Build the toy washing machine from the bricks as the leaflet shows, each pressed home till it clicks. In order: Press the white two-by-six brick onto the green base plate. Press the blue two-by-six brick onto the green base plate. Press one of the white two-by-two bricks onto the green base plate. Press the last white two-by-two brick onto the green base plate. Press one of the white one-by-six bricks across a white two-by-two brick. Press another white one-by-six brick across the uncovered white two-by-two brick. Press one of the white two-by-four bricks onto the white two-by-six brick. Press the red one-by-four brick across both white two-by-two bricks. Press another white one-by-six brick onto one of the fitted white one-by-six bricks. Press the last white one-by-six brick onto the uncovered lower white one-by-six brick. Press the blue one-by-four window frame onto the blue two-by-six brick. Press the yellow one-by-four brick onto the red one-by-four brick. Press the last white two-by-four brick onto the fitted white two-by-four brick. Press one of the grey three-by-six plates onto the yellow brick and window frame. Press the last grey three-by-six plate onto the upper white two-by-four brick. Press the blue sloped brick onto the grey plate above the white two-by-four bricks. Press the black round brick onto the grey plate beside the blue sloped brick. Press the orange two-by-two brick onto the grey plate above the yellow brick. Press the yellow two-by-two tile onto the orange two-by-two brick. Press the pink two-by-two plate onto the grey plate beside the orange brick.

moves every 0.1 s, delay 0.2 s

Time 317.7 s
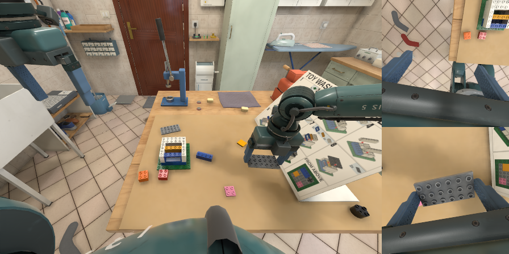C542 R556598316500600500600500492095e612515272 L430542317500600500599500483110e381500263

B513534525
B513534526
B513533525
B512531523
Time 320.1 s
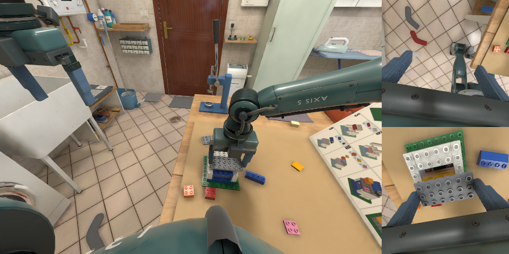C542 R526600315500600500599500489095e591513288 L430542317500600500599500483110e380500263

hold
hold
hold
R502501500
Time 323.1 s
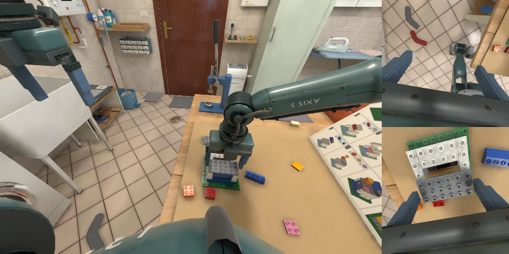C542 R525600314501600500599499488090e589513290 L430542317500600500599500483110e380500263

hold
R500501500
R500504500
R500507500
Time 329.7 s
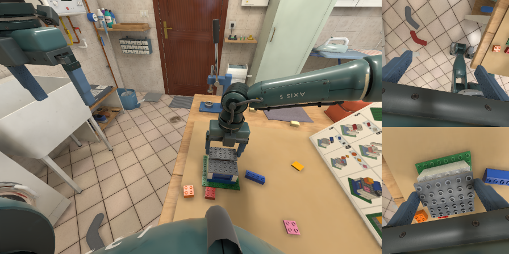C542 R526600326500600500599500489095e587517292 L430542317500600500599500483110e380500263

R501505501
R500505500
R500503500
R500502499
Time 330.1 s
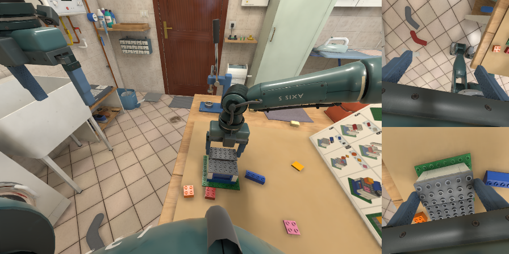C542 R526602327500600500599500489095e587518292 L430542317500600500599500483110e380500263

hold
R500502499
R500503500
R500506500
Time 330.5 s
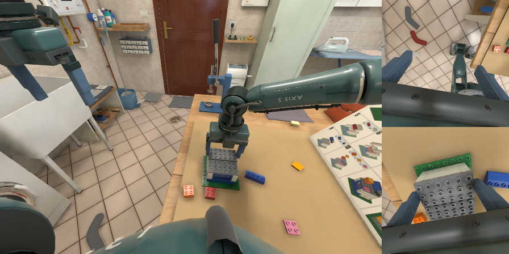C542 R526603326500600500599500489095e587518292 L430542317500600500599500483110e380500263

R500509500
R500510499
R500510499500500501500
hold
hold
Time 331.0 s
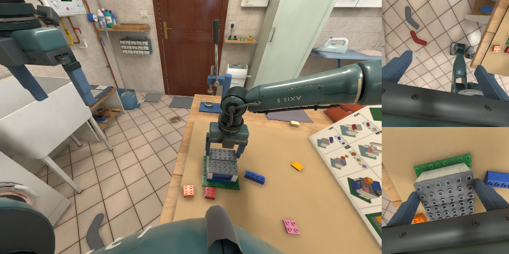C541 R526603327501600500599499489095e587518293 L430542317500600500599500483110e380500263

R500506499
R499503500
R499502499
R498502499
R498502500
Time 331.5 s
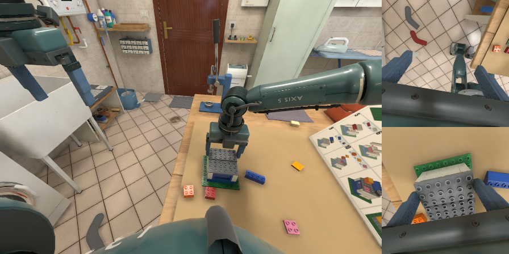C542 R526603326501600501599500489095e587518292 L430542317500600500599500483110e380500263

R498504500
R499506500
R500509500
hold
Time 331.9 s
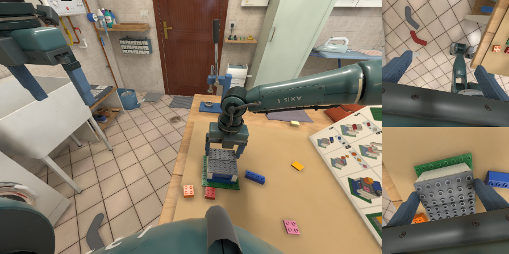C542 R526603326500600500599500489095e587518293 L430542317500600500599500483110e380500263

hold
hold
R500504500
R500501500499500501510
R500500500499500500508
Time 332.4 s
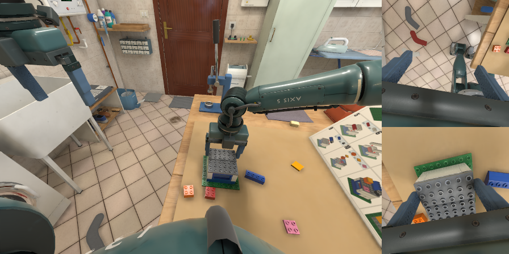C542 R526603327500600501599500489095e587518293 L430542317500600500599500483110e380500263

R500499500
hold
hold
R500495500
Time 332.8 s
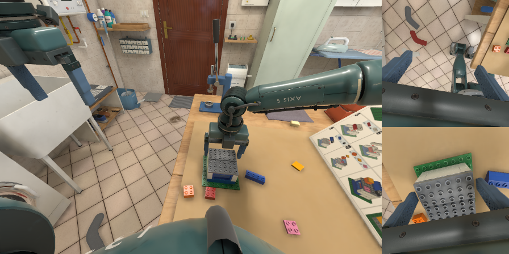C542 R526603326501600500599499489103e586518293 L430542317500600500599500483110e380500262

R499490500500500501467
R499492500
hold
hold
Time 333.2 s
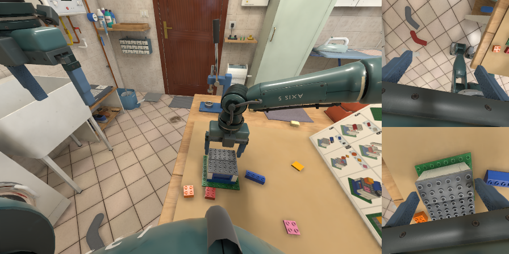C542 R526601326500600500599500489094e587517292 L430542317500600500599500483110e380500262

hold
hold
hold
R500503500
R500507500
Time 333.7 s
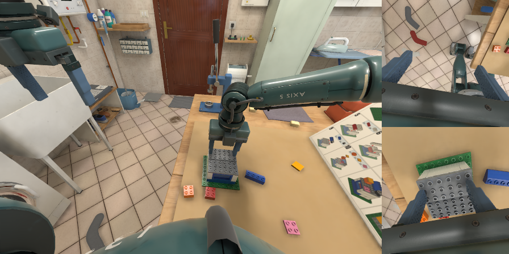C542 R526600326500600500599500489070e587517292 L430542317500600500599500483110e380500263

R500510500
R501514500e498503502
R501519500500500500500
R501523500
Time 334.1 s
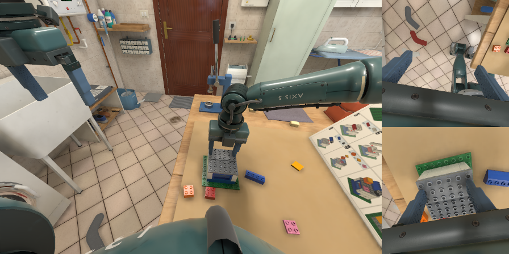C541 R526601327500600500599500489070e587518293 L430542317500600500599500483110e380500263

R501522500
hold
hold
R501510500
R501499500
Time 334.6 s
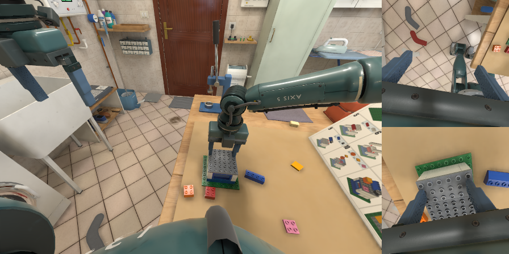C541 R526602327501600501599500489070e586517293 L430542317500600500599500483110e380500263

R506489498499502501500
R513480495500505501510
R526481489501508500500
R538489485500510500500
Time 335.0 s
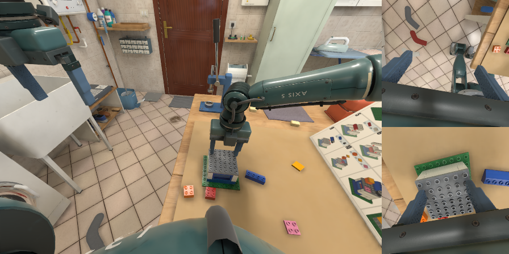C542 R527599326500600500599500487071e587516291 L430542317500600500599500483110e380500262

R546498482500512500500
R546505482500512500500
R540518484500512500500e529505477
R533529487499511500500
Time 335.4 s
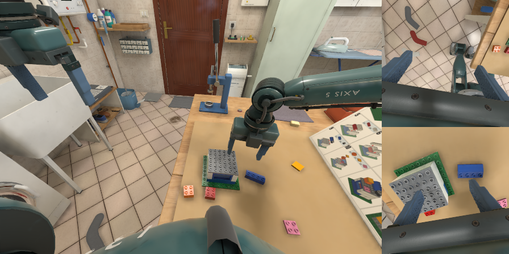C542 R544595319500600501596500471080e600513282 L430542317500600500599500483110e380500262

R521532492499509500500e513518495
R509528497500507500500e508522501
R502517499500504500500e503515503
Re500506502
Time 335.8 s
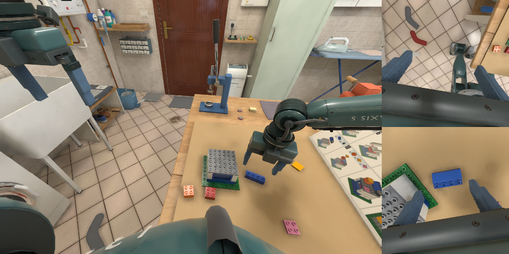C542 R555606315500600500591500458080e610517275 L430542317500600500599500483110e380500263

hold
hold
R500505500500501500500
R501511499499501500500
R501515499
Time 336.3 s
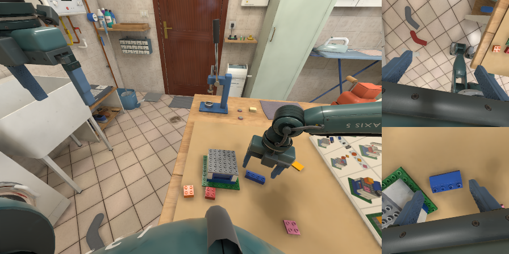C542 R556609315500600500590500456080e611521275 L430542317500600500599500483110e380500263

R500516500
R499515500
R500512500e500511503
R500508499e502512501
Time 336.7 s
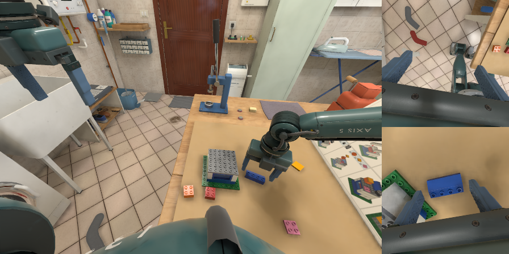C542 R556615314500600499589500455080e611524277 L430542317500600500599500483110e380500263

R501504500500500500460e505510498
R500502500500500500460
R500501500500500500460
R500500500500500500460
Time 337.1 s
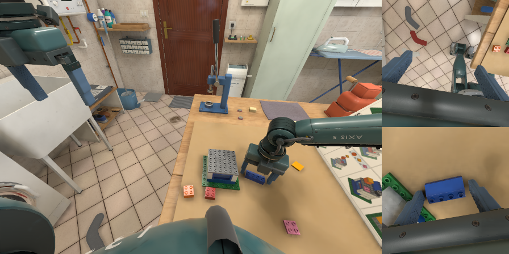C542 R556618314500600499589500455074e612528278 L430542317500600500599500483110e380500263

R500500500500500500490
R500500500501500500490
R500499500501499500490
R500492500500497500500
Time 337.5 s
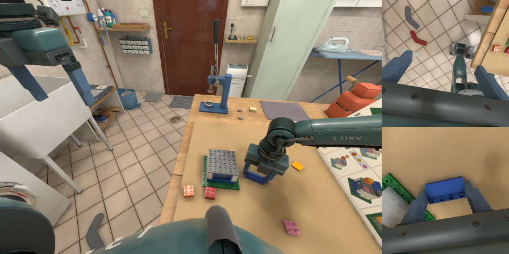C542 R556619314500600499589500455063e612529278 L430542317500600500599500483110e380500263

R500485500500492500500
R500483500500484499500
R499484500500475499500
R498483501500469500500
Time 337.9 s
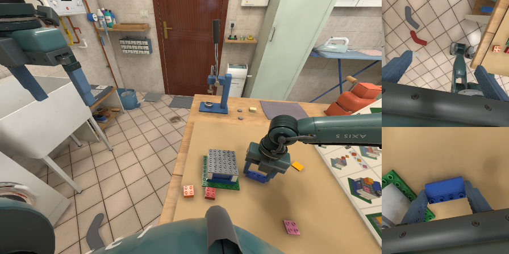C542 R556616314500600500592500460063e612527276 L430542317500600500599500483110e380500263

R497482502500465500500
R497481502500464500500
R496482502500464500500e498491499
R494483502500464500500
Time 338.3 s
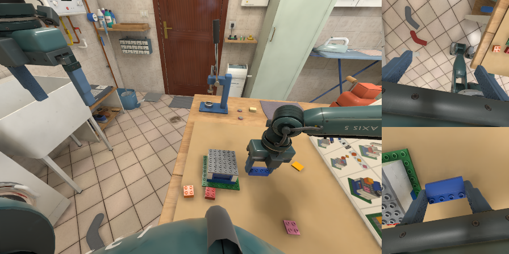C542 R555608315500600500600500501063e613525275 L430542317500600500599500483110e380500263

R493483503500464499500
R491484504500464499500
R490485505500464500500
R488487505500463500500
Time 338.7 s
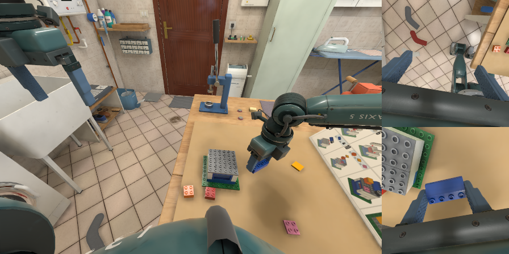C542 R553601316500600500586500551063e612522275 L430542317500600500599500483110e380500263

R486489505500463500500
R485491506500464500500e490497509
R484493507500464500500e488497510
R483495508500464500500e488500511
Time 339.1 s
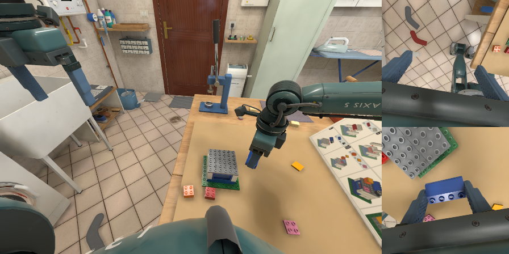C542 R548595318500600500548500588063e609521278 L430542317500600500599500483110e380500263

R483497508500464500500e488502511
R482499507500464500500
R482500507500463500500
R483500507500463500500
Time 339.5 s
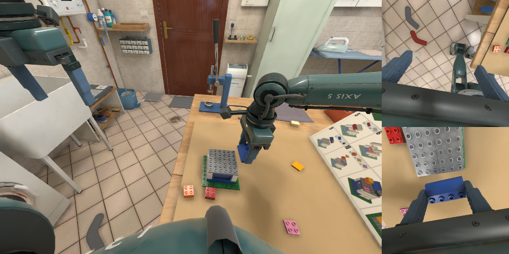C542 R541592321500600500497500600063e604521283 L430542317500600500599500483110e380500263

R483501507500464500500
R483501508500464500500
R483503508500464500500
R483504508500464500500e485504510
